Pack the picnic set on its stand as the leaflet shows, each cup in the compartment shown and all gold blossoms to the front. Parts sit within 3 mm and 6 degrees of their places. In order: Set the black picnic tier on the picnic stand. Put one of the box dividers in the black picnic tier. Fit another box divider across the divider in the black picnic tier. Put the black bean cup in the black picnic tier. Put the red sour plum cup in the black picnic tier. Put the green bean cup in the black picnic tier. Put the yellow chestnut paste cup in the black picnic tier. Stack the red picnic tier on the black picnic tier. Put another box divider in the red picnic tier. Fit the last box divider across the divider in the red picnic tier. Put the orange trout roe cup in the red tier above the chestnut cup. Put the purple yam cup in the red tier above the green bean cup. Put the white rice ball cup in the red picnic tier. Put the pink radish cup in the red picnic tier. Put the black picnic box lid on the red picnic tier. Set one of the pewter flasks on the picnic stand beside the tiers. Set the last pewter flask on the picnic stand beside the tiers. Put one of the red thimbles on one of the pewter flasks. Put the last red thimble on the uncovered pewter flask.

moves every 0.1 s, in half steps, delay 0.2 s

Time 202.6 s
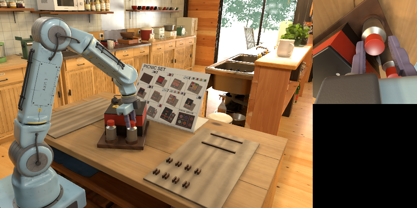C521 R476614490516598493459501409036e417519449

R500432504
R500412498500500500536
R502404492
R504422486
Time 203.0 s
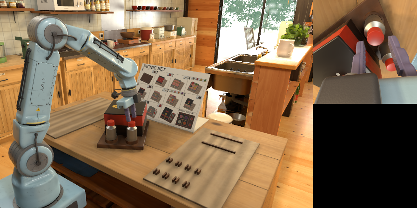C521 R477605491516598493459501409036e414517446

R504454482
R504482482
R502500488
R500506494
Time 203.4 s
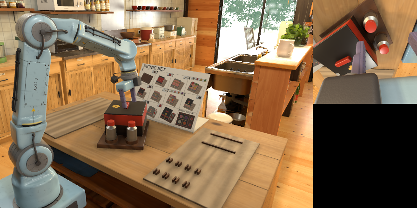C521 R477588487516598493459500409072e408516441

hold
R500502500
hold
hold
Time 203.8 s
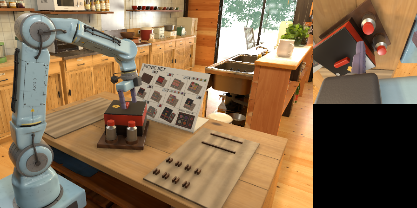C521 R477588486516598493459500409072e408516440

hold
hold
hold
hold
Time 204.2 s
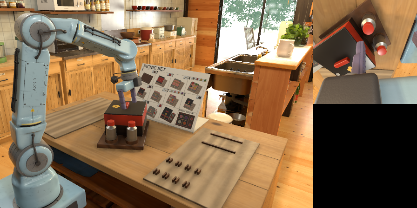C521 R477589486516598493459500409072e408516441

hold
hold
hold
hold
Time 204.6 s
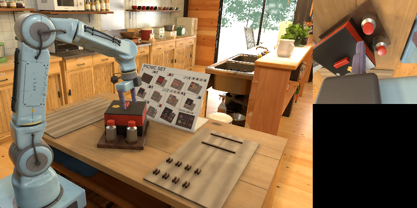C521 R477589486516598493459500409072e408516441

done
